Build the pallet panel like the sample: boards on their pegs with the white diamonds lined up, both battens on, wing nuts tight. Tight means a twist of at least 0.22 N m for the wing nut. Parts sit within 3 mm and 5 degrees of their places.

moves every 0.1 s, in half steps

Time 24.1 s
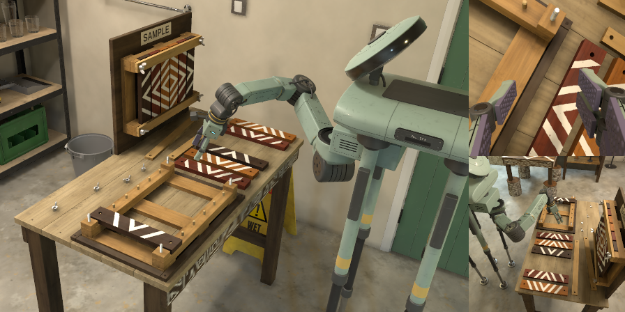C530 R486718642461590518507483598064e576678690

R539492588476566525500e594530525
R527494565483548518500e569526517
R516498532490526508500
R505498512
hold
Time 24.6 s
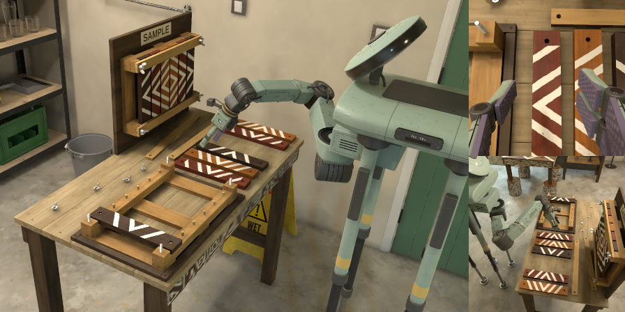C530 R492717656456587521544501590064e591684694

hold
hold
hold
R499500497
R499502497
hold
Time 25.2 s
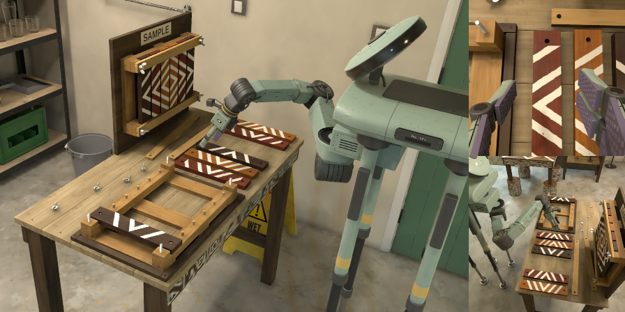C530 R492717656456587521544500590064e591684694

R500500500
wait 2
R504522498
R510548494
R516576493
R518590492
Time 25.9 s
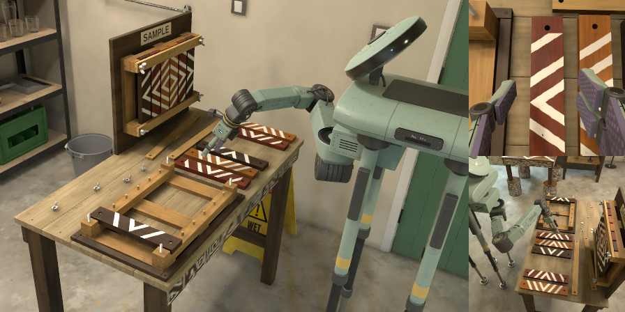C530 R494729655456587521544500590064e593688695

R516588493
R513578494
R506558497
R503540499
R500520500
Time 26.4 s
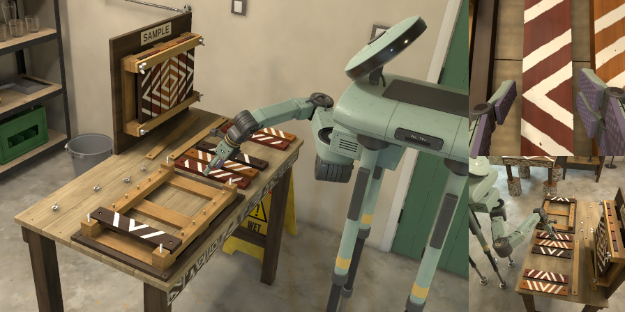C530 R497746654456587521544500590064e595696696

hold
R500500500
hold
R500500500500500500476
hold
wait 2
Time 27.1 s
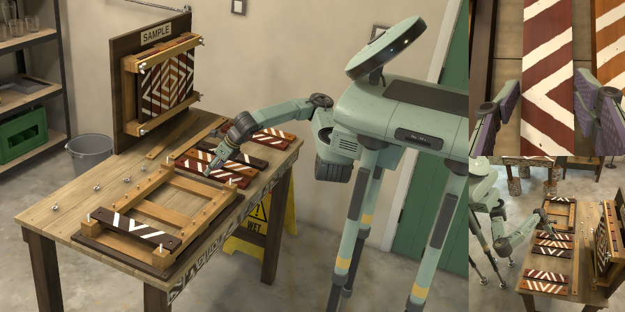C530 R497746654456587521544500590055e595697696

hold
hold
hold
hold
R500496500
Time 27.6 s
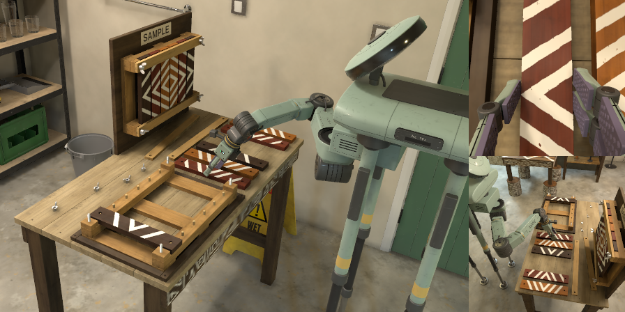C530 R497746654456587521544500590054e595697696

R500472500
R499444497
R493416484
R483398467
R468406437
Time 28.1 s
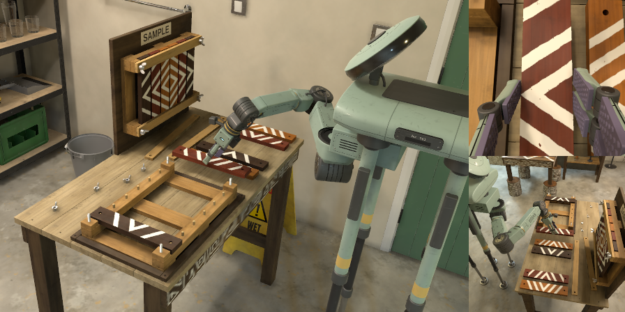C530 R495729650456587521544500590054e590688695

R456434409
R446462391
R442486385
R443498380499500502500
R443498380e372496434
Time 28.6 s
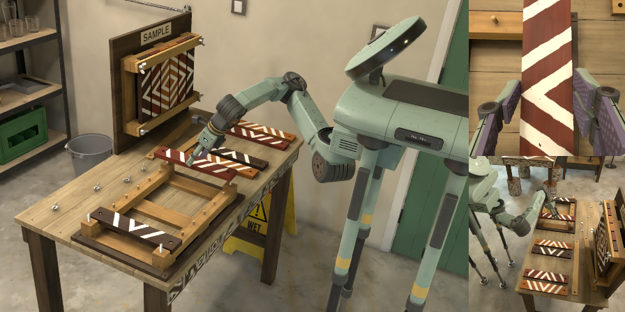C530 R481720622457588522544500590054e560673682

R443498380499500502500e370516426
R442502382e384506413
R442502382e401492404
R443498383499500502500
R443500380
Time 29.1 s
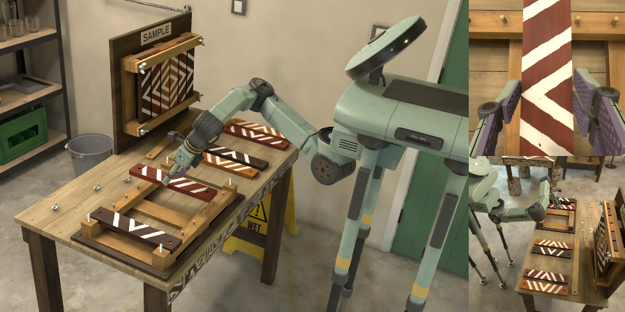C530 R465719591457588522545500589054e530673659

R442506382
R446520391499500502500
R452534404
R466544436499500502500
R483544469
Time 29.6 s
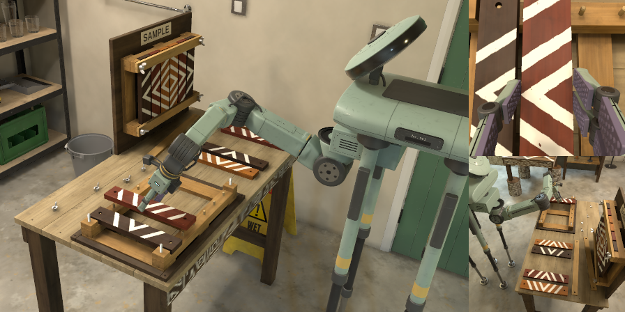C530 R452726564457588522546499589054e515676633

R495528492
hold
hold
hold
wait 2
R499500502
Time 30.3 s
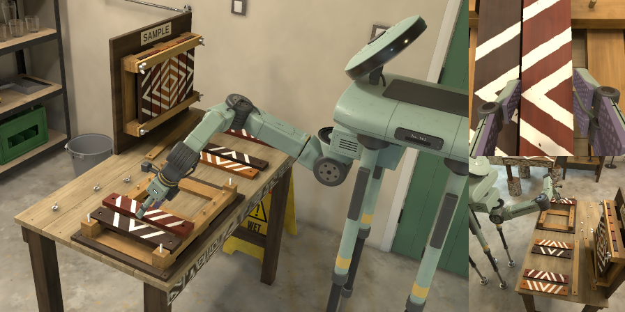C530 R451730563457587522545500589054e514677632

R499504502
R499512502
R500518500
R500514500
hold
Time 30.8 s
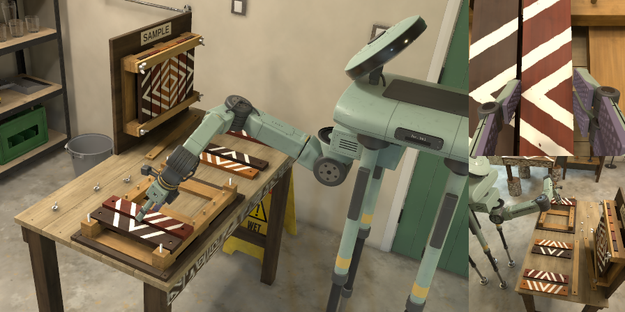C530 R451733563457587522546500589054e514679632

hold
hold
R501500498500500500510
hold
R502500501
hold
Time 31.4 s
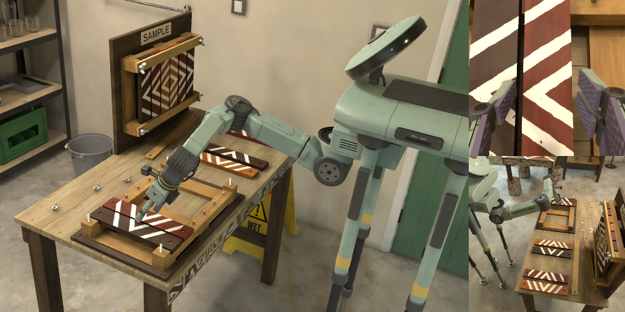C530 R451733563457587522545500589064e514679632

hold
hold
R503478506
R508456521
R526452559
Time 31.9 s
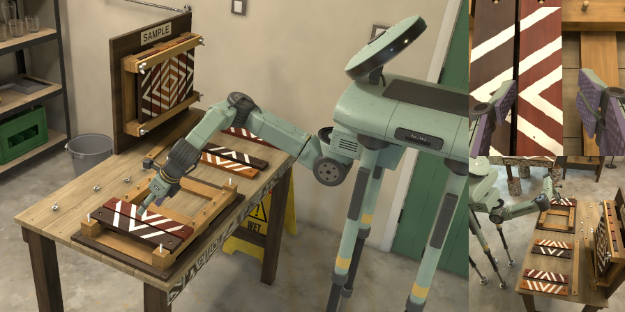C530 R453727566456587522545500589064e515677634

R541466596e545484589
R549478617e559492609
R552486621e569496608
R553490626e580498608
R553492626e590504604
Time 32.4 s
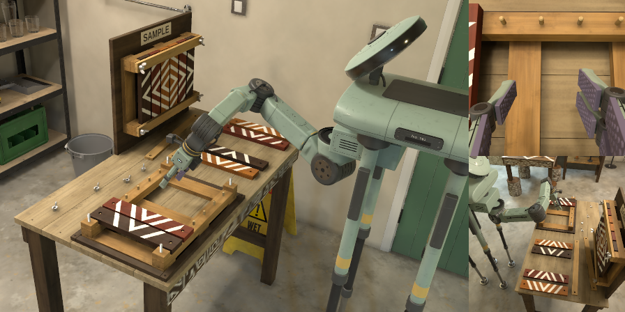C530 R466722597456587521545501589064e532674662

R552492624e595510595
R554494625e603516589
R553494622e607520579
R554494625e615526572
R552492624e617530562
